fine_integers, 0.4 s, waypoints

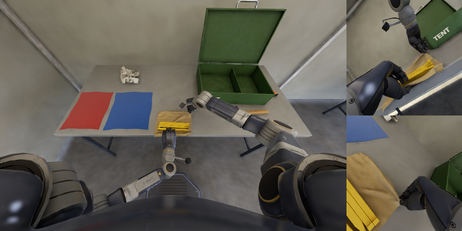R 559 -112 53, -10 -3 -99, 96 25 -10, 0, tips 12 39 125, 18 50 125, 3 48 126, -12 47 122, -28 49 109. L 406 5 23, 68 -2 -73, -73 2 -68, 11, tips 15 -33 124, 21 -60 125, 4 -58 125, -13 -58 122, -28 -59 109. Base. Head 0 57. Camera 103 -1 704, 54 0 -84, 0 -100 0
55911,-11203,5340,-18795,-24384,1233,0,1242,3939,12529,1836,5041,12538,255,4781,12619,-1246,4694,12184,-2805,4887,10903,40642,466,2309,-17677,18087,-7132,1138,1537,-3277,12428,2105,-5995,12527,402,-5836,12516,-1275,-5755,12181,-2764,-5929,10947,0,0,0,0,9959

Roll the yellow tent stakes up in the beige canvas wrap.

55907,-11209,5347,-18797,-24381,1232,0,1840,6974,11232,1962,3424,11852,455,4020,12171,-1243,4749,12178,-2798,4884,10903,40418,523,2095,-17739,18151,-7050,0,1548,-3917,12431,2106,-5217,12537,401,-5033,12526,-1281,-4864,12192,-2780,-5022,10955,-23,1,0,30,9943
